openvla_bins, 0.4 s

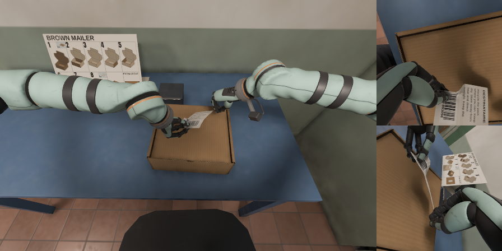R 106 -55 540, 2 44 90, -91 -37 19, 0, tips 12 35 104, 19 42 105, 3 41 105. L -8 0 504, 74 -9 66, 37 -77 -52, 0, tips 11 -35 104, 17 -41 105, 4 -44 105. Base. Head -2 49. Camera 592, 0 -58 -81

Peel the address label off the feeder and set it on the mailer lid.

130 128 128 126 124 126 1 128 128 128 128 128 128 128 128 128 128 128 128 130 124 129 0 128 128 128 128 128 128 128 128 128 128 128 128 128 128
